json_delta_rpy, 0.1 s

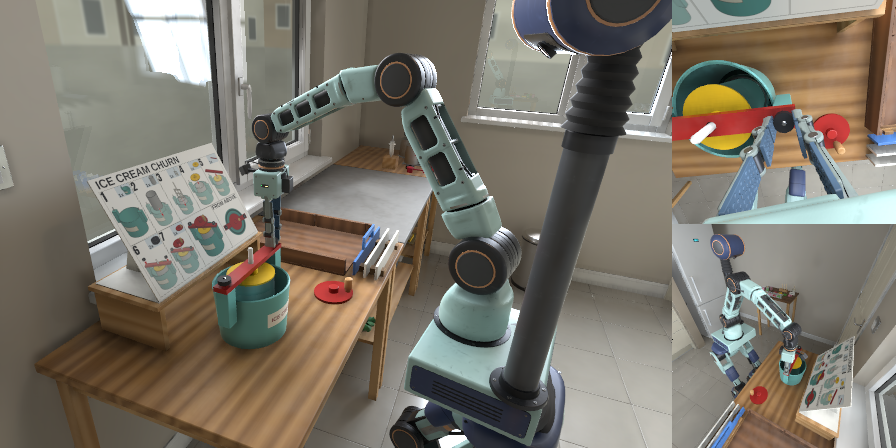R 558 -28 215, 0 0 -100, 33 -95 0, 27. Base. Camera -73 742 687, 46 -79 -40, -86 -51 4

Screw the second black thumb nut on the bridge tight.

{"arm": {"grip": 0.28}}
